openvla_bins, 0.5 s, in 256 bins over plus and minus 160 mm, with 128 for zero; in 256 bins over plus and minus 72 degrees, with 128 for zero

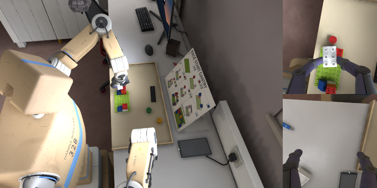R 25 333 947, 0 60 80, -12 -79 60, 126, tips 0 -74 146, 0 74 147. L -133 -50 1284, -10 30 95, 95 -25 18, 25, tips 0 21 145, 0 -20 146. Base. Camera 1110, -1 -60 -80

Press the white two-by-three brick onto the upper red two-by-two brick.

128 129 128 128 128 128 255 128 128 128 128 128 128 151 192 93 129 138 141 21 128 128 128 128 128 128 128 128 128
